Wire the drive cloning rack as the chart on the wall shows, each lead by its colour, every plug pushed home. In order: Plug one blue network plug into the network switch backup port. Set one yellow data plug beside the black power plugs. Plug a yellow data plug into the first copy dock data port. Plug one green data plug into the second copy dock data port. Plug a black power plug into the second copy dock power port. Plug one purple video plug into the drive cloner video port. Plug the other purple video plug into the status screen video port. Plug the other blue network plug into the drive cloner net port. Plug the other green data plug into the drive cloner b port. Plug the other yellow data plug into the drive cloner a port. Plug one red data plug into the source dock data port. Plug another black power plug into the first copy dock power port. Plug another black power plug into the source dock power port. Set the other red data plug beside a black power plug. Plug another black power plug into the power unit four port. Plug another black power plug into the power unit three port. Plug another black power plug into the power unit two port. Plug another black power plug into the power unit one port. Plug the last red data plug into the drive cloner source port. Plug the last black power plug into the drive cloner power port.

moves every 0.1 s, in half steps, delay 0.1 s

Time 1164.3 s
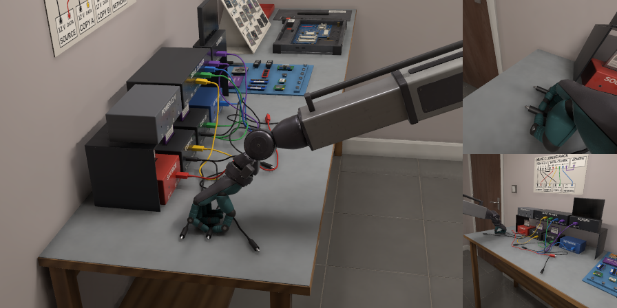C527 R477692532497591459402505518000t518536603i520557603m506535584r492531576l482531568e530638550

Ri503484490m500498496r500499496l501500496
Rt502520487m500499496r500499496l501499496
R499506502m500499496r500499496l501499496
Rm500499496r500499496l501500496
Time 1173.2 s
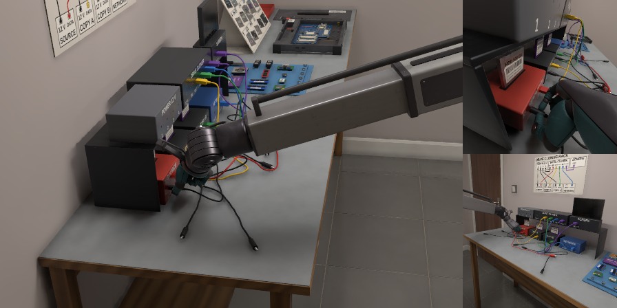C527 R455685569453588506520505598000t517537604i520557604m507532570r492529563l483531556e500635540

R499500502r500500499l501500500
Rt500498500i500501500r501500500
Rt500496501i499504500m500500501r500500501l500500501
Rt500493500i498508501m500500503r500500503l500500506
Rt500495500i498509501m500502507r499501507l500500505
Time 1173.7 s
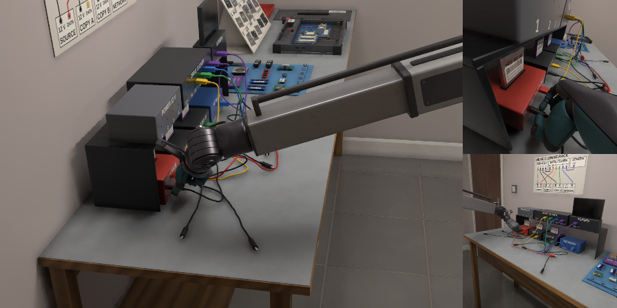C527 R455685569453588506520505598000t517535604i519559604m507532570r492529564l483531555e500635540

Ri499504501m500501506r500501505l500500506
R502498501m499503511r499502509l500501509
R510488499i500498500l500500505
R519476494m500503505r500501506
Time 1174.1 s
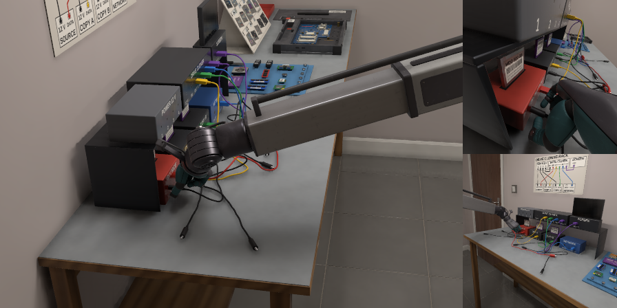C527 R455685569453588506520505598005t517530604i518566605m507534578r492530571l483531563e500635540

R529458493500498500500t501501499m500501503r500501503l500501502
R534442491500494500500m500501503l500501505
R541422491500490500500m500501502
R543408491499486497500m500501502
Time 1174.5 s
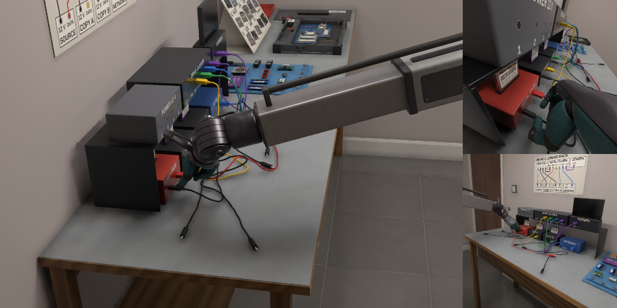C527 R460677567452588505518505598005t517531604i518565605m506536584r491531577l482532567e507627538

R545398492499484497500
R545398497499482497500
R548408517500476496500m500500501
R550422543500470496500
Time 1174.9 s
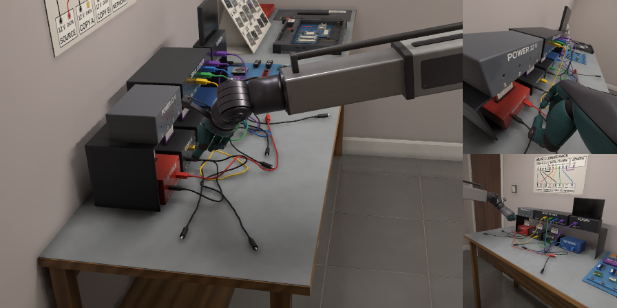C527 R470656565454589499507505600004t518531603i518565605m506537586r491532578l482532570e519609539

R545454572500466496500
R541482593500462496500
R537498604501460494500
R538498607501460494500
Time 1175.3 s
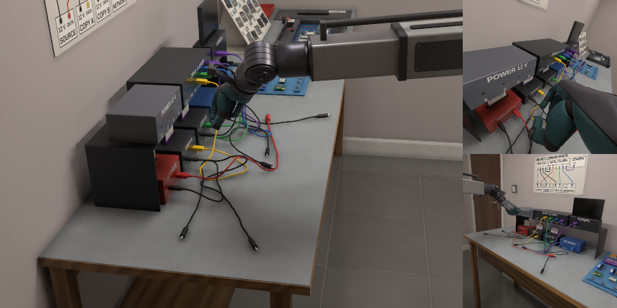C527 R479646575458590490487504599004t518531603i518565605m506536587r491532579l482532570e533599555

R539498605503460495500
R539500605503460495500
R539500605503460495500
R538500607505460496500
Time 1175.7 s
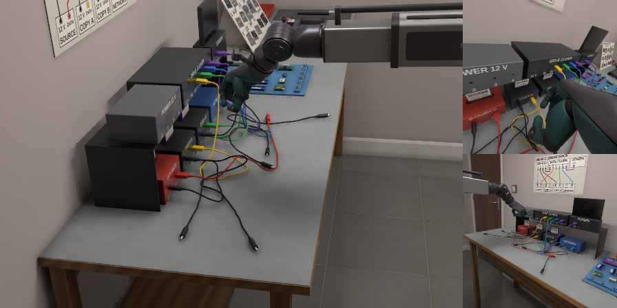C527 R488646599468592479455505589004t518531603i518565605m506536587r491532579l482532570e544598580

R536500606505460496500
R537500604505460496500
R537498604505460496500
R537498604506460497500
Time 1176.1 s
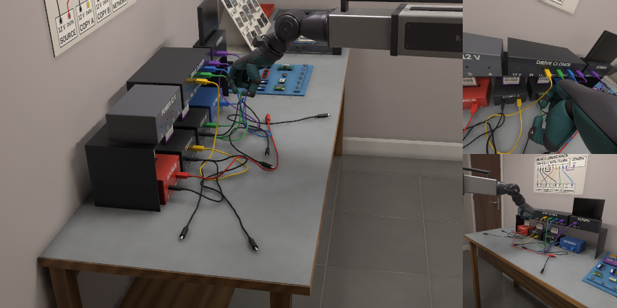C527 R495646618476594474434504575004t518531603i518565605m506536587r491532579l482532570e551597605

R537500604506460497500
R537502604506460497500
R537500604506460497500
R538500602506460497500
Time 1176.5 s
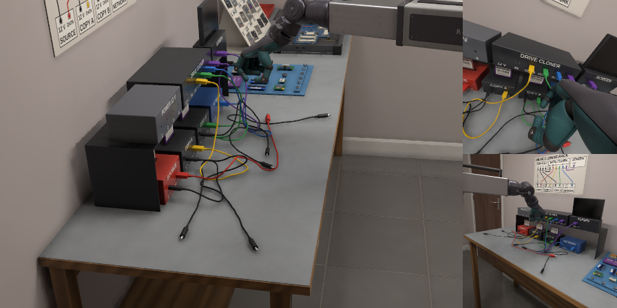C527 R504646643488595473414504550004t518531603i518565605m506536587r491532579l482532570e556597631

R538500602506460497500
R535502603505460498500
R535508603507460499500
R533522595507462499500
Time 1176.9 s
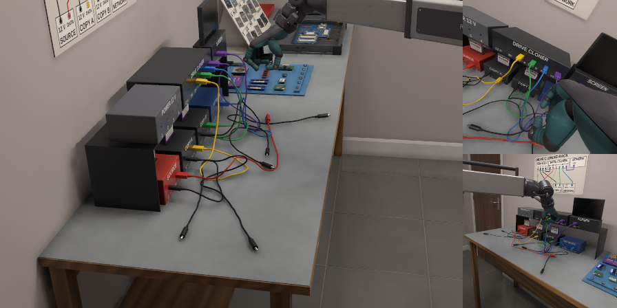C527 R513646665497597475403503523004t518531603i518565605m506536587r491532579l482532570e559596656

R524556570505472498500
R512590541503482499500
R504608518503490499500
R499608506503494499500
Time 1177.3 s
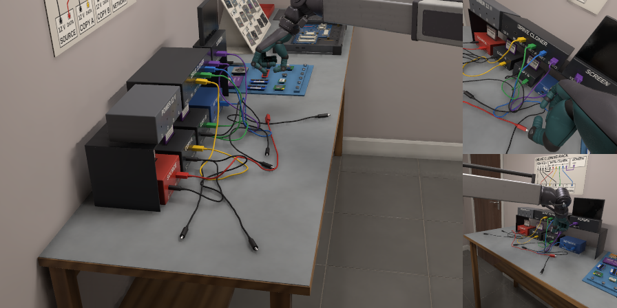C527 R518657680503597478400503502004t518531603i518565605m506536587r491532579l482532570e560605675

R497598501
R498584499500498500500
R500566500500498500500
R500548500
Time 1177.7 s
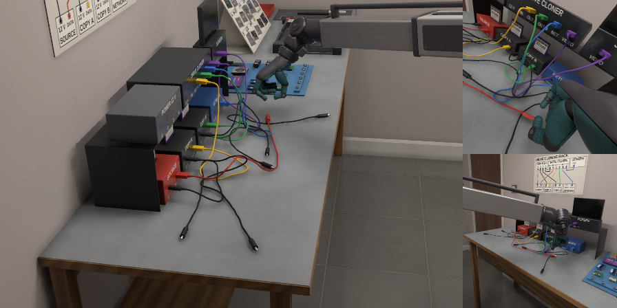C527 R518678680504598479400504498004t518531603i518565605m506536587r491532579l482532570e559623676

R498524499
R498508499
hold
hold
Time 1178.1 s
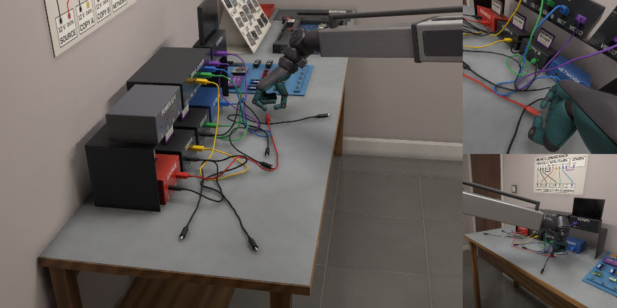C527 R518684680504598479400504498004t518531603i518565605m506536587r491532579l482532570e559629677

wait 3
R494508494501500498500t500497501i500502500
R489518487
R488528484501498498500i500502500
R491532488t500499500
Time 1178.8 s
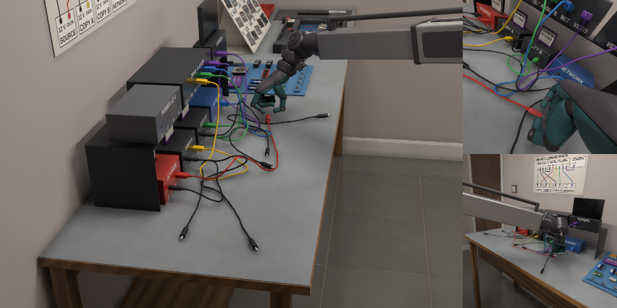C527 R517686679505598479400504498007t518529604i518566605m506537587r491532579l482532570e558630675

R494530494
R496524498
R498514499
hold
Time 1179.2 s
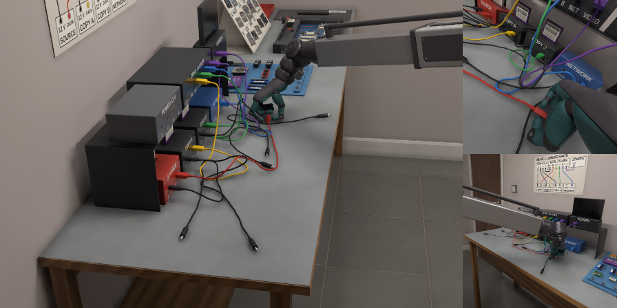C527 R515692678505598480400505497008t518528604i518567605m507536584r491532579l482532570e556636674

hold
Rt500502500i500498500
Rt500505500i501495499
hold
Ri501495499
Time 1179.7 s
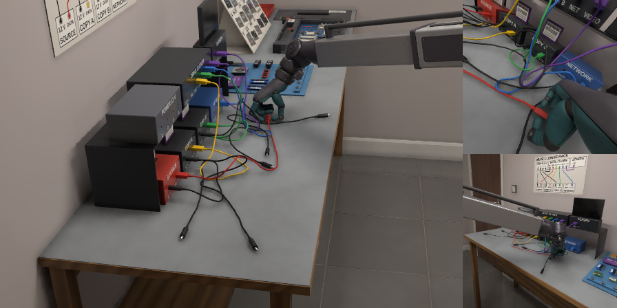C527 R515692678505598480400505497005t518530604i518565605m507535584r491532579l482532570e556636674

Ri500495499
Rt500497500
Ri501496499
Rt500502498
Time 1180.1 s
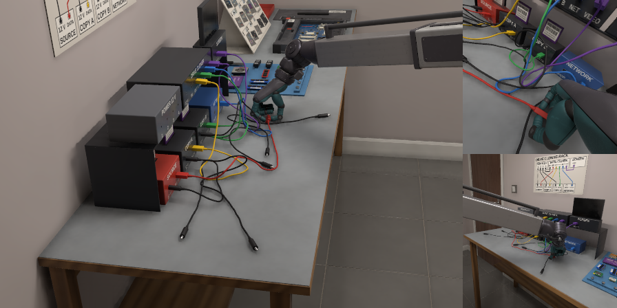C527 R515692678505598480400505497000t518532604i519560604m507535584r491532579l482532570e556636674

Rt500505498i501497498m500500501r500499497l500500499
Ri500497498m500499500r500499496l500500498
Rt500505499i500496498m500499499l501500497
R500506500t500505498i500495497m500499498r500499496
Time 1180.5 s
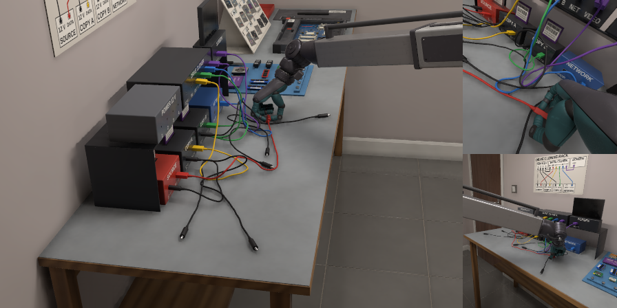C527 R515692678505598480400505497000t518534604i519558603m507535583r491531577l482532569e556636674

Rt500506497i501494497r500499496l501500498
Rt500506497i501494497m500499498r500499496
Rt500506496i501493497l501500499
Rt500507496m500499498r500500497l501500499
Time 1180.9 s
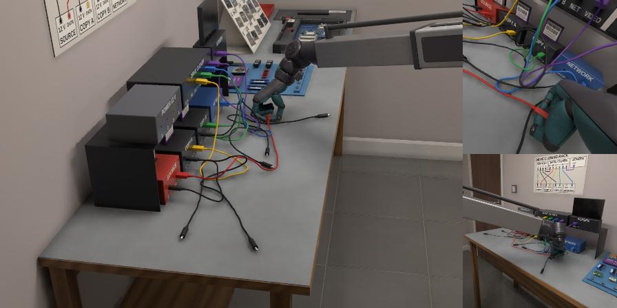C527 R515693677505598480400505497000t518535604i519557603m507535581r491530574l483532565e556636674

Rt500507496i501492496r500500497
hold
R502492501t500507496i502490494m500499499r500500497l501500499
R502476501
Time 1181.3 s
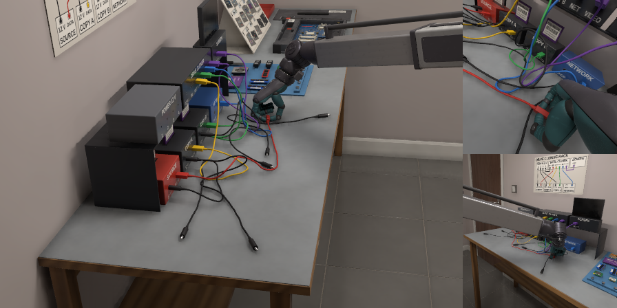C527 R515693678505598480400505497000t518537603i519558603m507534578r492530572l483532564e556636674

R503454499t501509496i503488493m500499498r500500496
R505438498t501509495i503487492m500499497r500499496l501500498
R511418497t501509496i503488492m500499496r500499496l501500497
R514404496t500507497i502490494m500499496r500499496l500500497
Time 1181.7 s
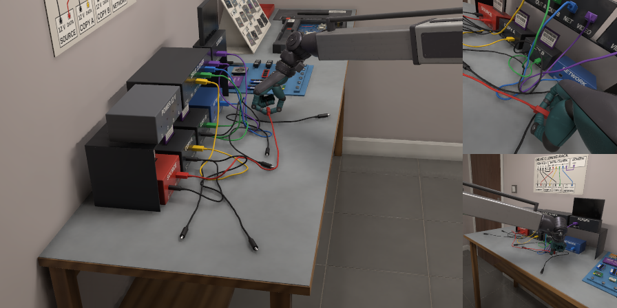C527 R516686677505598480400505497000t518537603i519557604m507533577r492530570l483531562e557629673

R519394494t501507496i503489492m500500496r500500496l500500497
R527396492t501510495i503487491m500500497r500500496
R552414480t501511493i503485489m500500497
R577440471499498502500t501513493i504484488r500500497
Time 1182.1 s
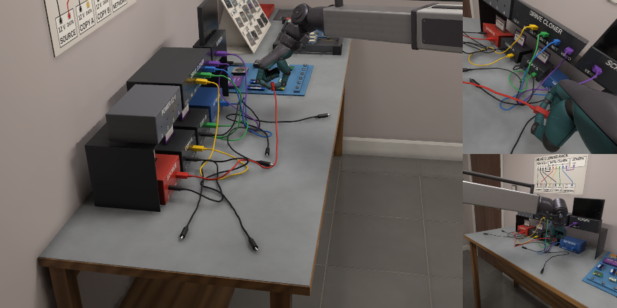C527 R520663676505598480400504498000t518538603i519557604m507533572r492529565l483531558e561610671

R596470461t502513492m500500499
R600494458t502514492i504484487m500500501r499500499
R598518457498498499500i504483487l501500501
R589540462t502515491i504483486
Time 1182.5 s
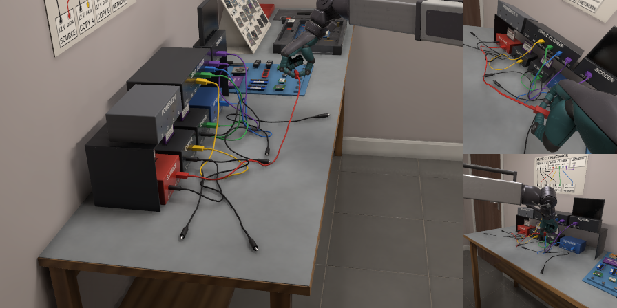C527 R539655669504598480400503497000t517538603i519557604m507532570r492529564l483531557e579603663

R562574474
R531600489t502516490i504482485
R508608498
R500604500i504481484m500500499l501500500
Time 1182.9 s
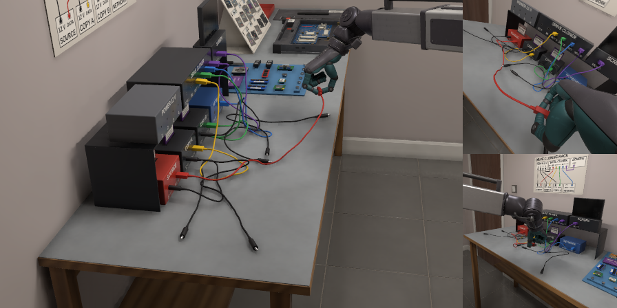C527 R552669663504598480400503496000t517538603i519557604m507532571r492529564l483531557e591615658

R497588501
R497570501
R498550499
R498536499
